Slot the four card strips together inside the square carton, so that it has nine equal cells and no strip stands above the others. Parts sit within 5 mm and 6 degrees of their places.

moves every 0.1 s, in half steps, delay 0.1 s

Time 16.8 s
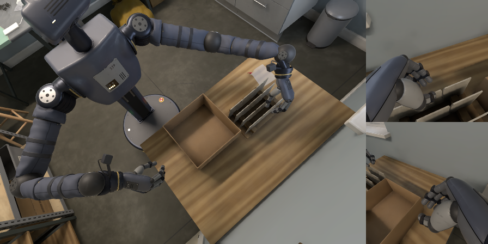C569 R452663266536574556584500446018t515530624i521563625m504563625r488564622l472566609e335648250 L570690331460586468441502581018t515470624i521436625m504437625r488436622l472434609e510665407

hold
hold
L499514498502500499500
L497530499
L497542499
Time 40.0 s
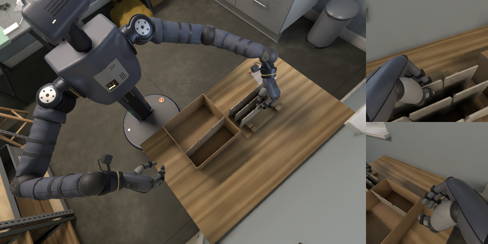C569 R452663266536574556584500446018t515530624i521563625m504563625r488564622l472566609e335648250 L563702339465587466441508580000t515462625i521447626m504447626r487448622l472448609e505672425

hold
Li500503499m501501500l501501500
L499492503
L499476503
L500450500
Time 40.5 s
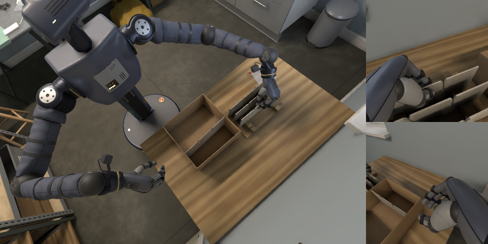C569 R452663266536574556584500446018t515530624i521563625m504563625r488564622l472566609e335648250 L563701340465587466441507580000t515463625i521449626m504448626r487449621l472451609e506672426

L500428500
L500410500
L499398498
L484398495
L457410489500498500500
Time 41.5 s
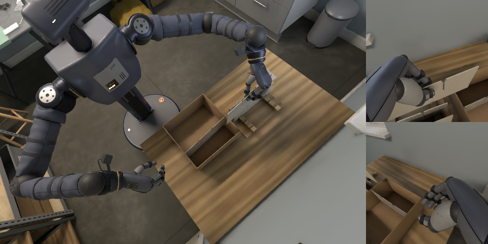C569 R452663266536574556584500446018t515530624i521563625m504563625r488564622l472566609e335648250 L540668334467588465437507577000t515463625i521449626m504449626r487449621l473451609e507661433

L391498473501494502500
L390498474501494502500
L390496474499494503500
L392496475499494503500
L392496475501494502500t501491497i500501499l499500500
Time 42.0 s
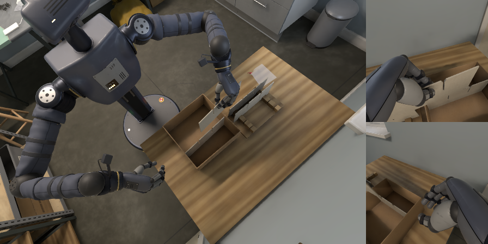C569 R452663266536574556584500446018t515530624i521563625m504563625r488564622l472566609e335647250 L510667327468587463432506573000t515463625i521449626m504449626r487449621l473451609e506662436

L394498474501494502500
L400500476501496502500
L419506481501496502500
L447514486
L471516493501500502500
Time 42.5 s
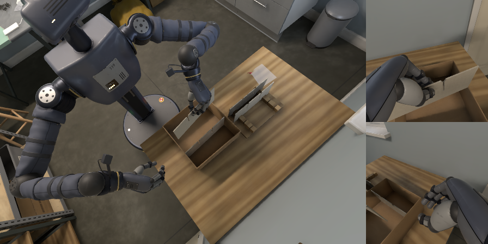C569 R451663266536574556584500446018t515530624i521563625m504563625r488564622l472566609e335647250 L485668321469587462429505570000t515463624i521449626m504449626r487449621l472451609e508666424

hold
hold
hold
hold
hold
L501510497503496501500
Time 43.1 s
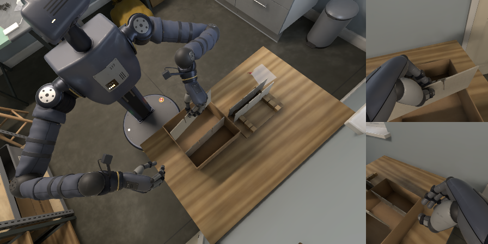C569 R452663266536574556584500446018t515530624i521563625m504563625r488564622l472566609e335647250 L482669320469587463429504570000t515463624i521449626m504449626r487449621l472451609e508668422

L503520496504492500500l501501500
L503530496504492500500
L501536497503494501500
L500544500502500499500
L501552502500506500500
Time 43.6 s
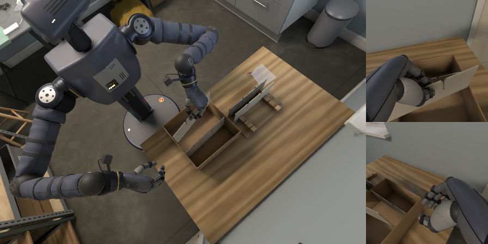C569 R452663266536574556584500446018t515530624i521563625m504563625r488564622l472566609e335647250 L483677320470588464425502567000t515463624i521449626m504449626r487449621l472451610e507670421

L499566503500510500500
L499578503499514498500
L498580501499516498500
L498574501499514498500
L498556501497510499500e490506524
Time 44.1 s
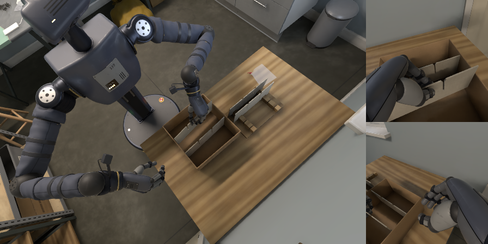C569 R452663266536574556584500446018t515530624i521563625m504563625r488564622l472566609e335647250 L482696320467589468434502575000t515463624i521449626m504449626r487449621l472451610e502676429

L499536503498506501500
L499518503500504500500
hold
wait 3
L499500498
L501502497498502501500t502491497l499500500
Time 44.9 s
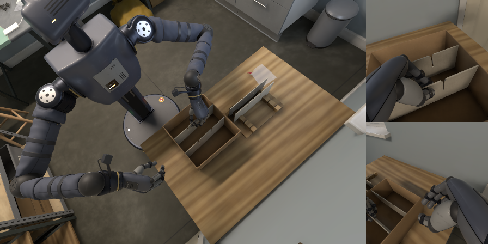C569 R452663266536574556584500446018t515530624i521563625m504563625r488564622l472566609e335648250 L482703321466588469437503578000t515463624i521449626m504449626r487449621l472451610e501677433

hold
L500502500
L497502499
L496504497
L496504497
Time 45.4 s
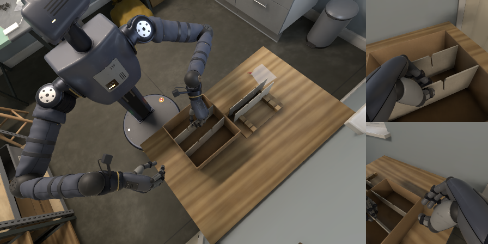C569 R452663266536574556584500446018t515530624i521563625m504563625r488564622l472566609e335648250 L482703320465588468438504578000t515463624i521449626m504449626r487449621l471451610e501677433

L497504499
L497504499
hold
L500502500l501500499
hold
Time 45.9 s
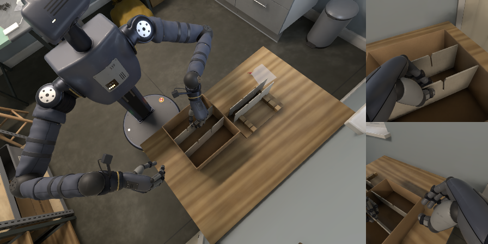C569 R452663266536574556584500446018t515530624i521563625m504563625r488564622l472566609e335648250 L482704320465588468438504578000t516463624i521449626m504449626r487449621l472451609e500678432

L500502500
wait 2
Lt500495499i500501500
Lt499500500i500499500m500501500
Lt500502500i500498500m500498500r500498500l500498500
Lt500503500i500497501m500497500r500497500l500497500
Lt500503500i500492502m500495500r500495500l499495500
Lt500507500i500486500m500490500r500493500l499489501
Lt500506500i500492499m500491500r500492500l500488500
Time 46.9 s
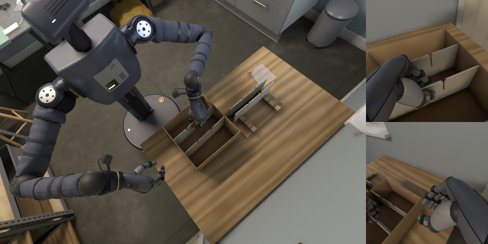C569 R452663266536574556584500446018t515530624i521563625m504563625r488564622l472566609e335648250 L482705320465588468438503578006t515467625i521446627m504446626r487446621l472448609e500678432

Lt500502500i500491499r500492500l500491500
Lt500499500i500497500l501494500
Li500499500
hold
hold
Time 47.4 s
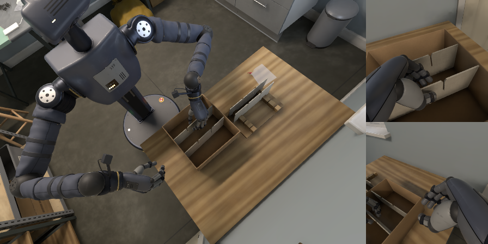C569 R452663266536574556584500446018t515530624i521563625m504563625r488564622l472566609e335648250 L482705320465588468438503578019t515470625i521436626m504437626r487436621l473434609e500678432

L498484501
L498466501
L499448503
L505436504
L529432511
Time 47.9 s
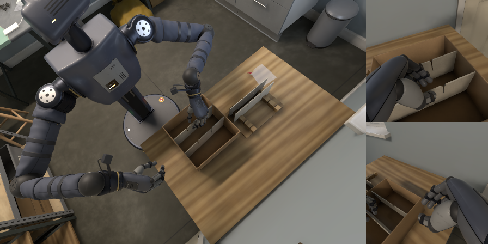C569 R452663266536574556584500446018t515530624i521563625m504563625r488564622l472566609e335648250 L481696320465588468438504578019t515470625i521437626m504437626r487436621l473434609e502676431

L557440521500502500500
L581464531
L596486536500502500500
L601498538
L601500538499502498500
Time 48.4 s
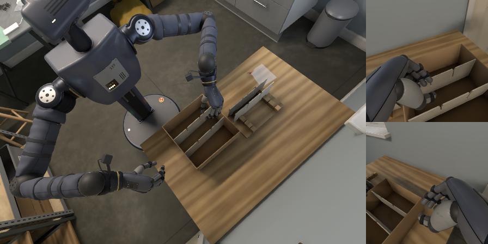C569 R452663266536574556584500446018t515530624i521563625m504563625r488564622l472566609e335648250 L501686327465588469439504579019t515470625i521437626m504437626r487436621l473434609e504665439

L600500536
L600500536
L601500538499500498500
L601500538499502498500
L601500538
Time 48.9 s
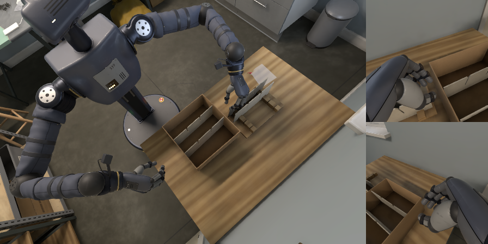C569 R452663266536574556584500446018t515530624i521563625m504563625r488564622l472566609e335648250 L528686337465588469440505580019t515470625i521437626m504437626r487436621l473434609e503659446

L597502535499502498500
L592506534
L584508531499500498500
L561514523
L536518512
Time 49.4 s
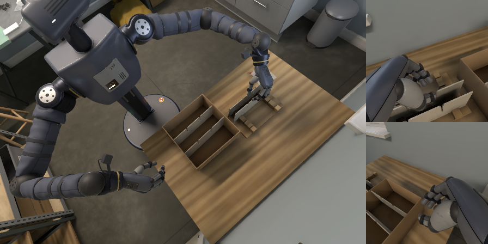C569 R452663266536574556584500446018t515530624i521563625m504563625r488564622l472566609e335648250 L553687346465588468441506580019t515470625i521437626m504437626r487436621l473434609e504662441

L516512505
hold
hold
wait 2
L500514500
L498530501
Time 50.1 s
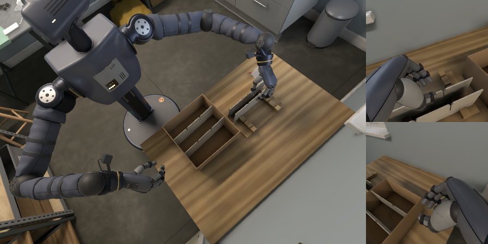C569 R452663266536574556584500446018t515530624i521563625m504563625r488564622l472566609e335648250 L556689347465588468441506580019t515470625i521437626m504437626r487436621l473434609e505663439

L498544501e496508505
L501548502
L501542502
L500534500
L499520498
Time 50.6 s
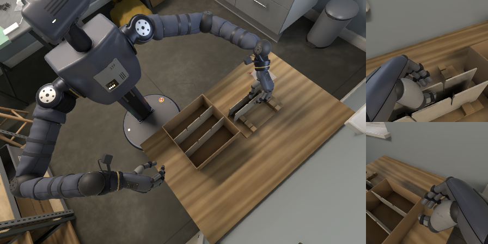C569 R452663266536574556584500446018t515530624i521563625m504563625r488564622l472566609e335648250 L556700348465588468441506580019t515470625i521437626m504437626r487436621l473434609e504665439

hold
hold
hold
hold
Lt500494500i500507500m500506500r500504500l500505500
hold
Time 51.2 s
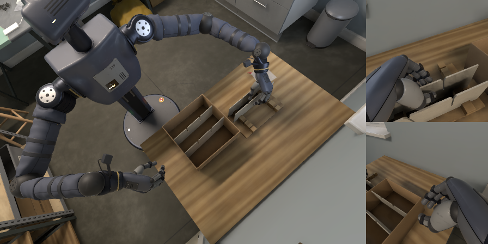C569 R452663266536574556584500446018t515530624i521563625m504563625r488564622l472566609e335648250 L556702347465588468441506580019t515470625i521437626m504437626r487436621l473434609e504666439

Lt500494499i500508499m500506499r500504500l500505500
Lt500494499i500508499m500506499r500504500l500505500
Lt500495500m500505500r500504500l500505500
Lm500505500r500505500l500505500
Lt500499499i500502499m500499500r500508500l500508500
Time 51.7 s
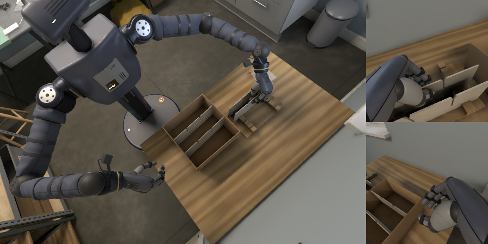C569 R452663266536574556584500446018t515530624i521563625m504563625r488564622l472566609e335648250 L556702347466588468441506580001t515462625i521447626m504447626r487443621l473443609e504666439

Lt500495497i499504498m500500499r500508500
Lt500493497
Li499505499r500501499l500502500
Lm500501500r501502499
Lt501493498
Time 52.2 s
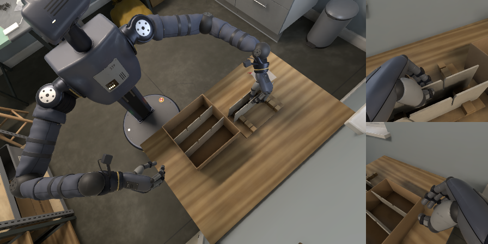C569 R452663266536574556584500446018t515530624i521563625m504563625r488564622l472566609e335648250 L556702347466588468441506580000t515462624i521448626m504447625r487449622l472450610e504666439

Lr501502499
R501498502502502499500 L498492501
R504498503 L498476501
R507496505503502496500 L501454502r500501499
R512494509504504495500 L501434502
R516492512506504494500 L497416499498500501500
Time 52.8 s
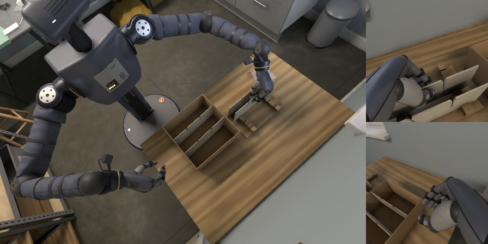C569 R453663267538573557583500445018t515530624i521563625m504563625r488564622l472566609e335648250 L556697348466588468441506580000t515462624i521448626m504447625r488449622l472450610e504665439

R519490514507506492500 L495402496497502504500
R523488517509508491500 L486406487492502511500r500499500
R529488518509508488500 L472424474484502520500
R532486521511508487500 L463444466478502526500
R534484525511510487500 L459458463477502529500e502504492
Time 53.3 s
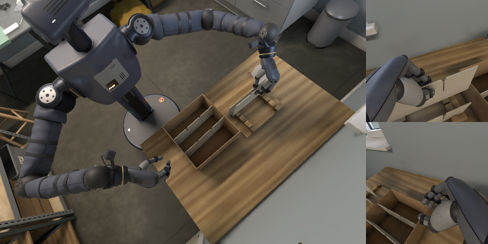C569 R459660271547566559580497440018t515530624i521563625m504563625r488564622l472566609e339649250 L553674345458583463441507581000t515462624i521448626m504447625r488449621l472450610e507660437

R534484525511510487500 L459464463477502529500
R534484525511510487500 L460466465475504530500
R533486523511512487500 L459466463475504530500
R534486525513510486500 L461466462478502530500
R534484525513510486500 L458468461478502530500
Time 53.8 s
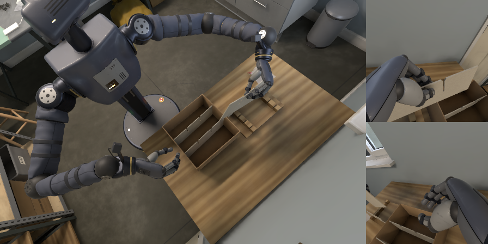C569 R469655277560553560573495432018t515530624i521563625m504563625r488564622l472566609e345653250 L541663334438559448441508580000t515462624i521448626m504447625r488448621l472450610e506663434

R534484525511510487500 L459468463475502530500
R533484523511510487500 L458468461475502530500
R533488523511510487500e537530509 L458466461477502529500
R530488520509510488500e538528511 L456468462477504529500
R527490519509508491500e534528511 L456468462477504529500
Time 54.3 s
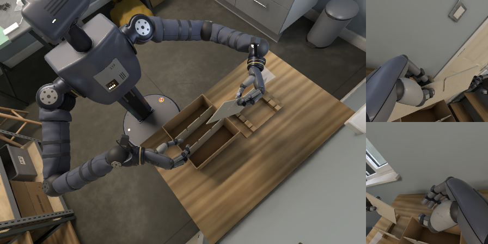C569 R479650284571538559566494425018t515530624i521563625m504563625r488564622l472566609e355660251 L529652323424527440440509580000t515462624i521448626m504447625r488448621l472450610e505671430

R523490517509508491500 L455468461478502530500
R518492513507506492500 L455466461477502529500
R512494509504504495500 L458470461477502529500
R508494507503504496500 L459470463479502528500
R506498506 L466476471483502523500e488528475
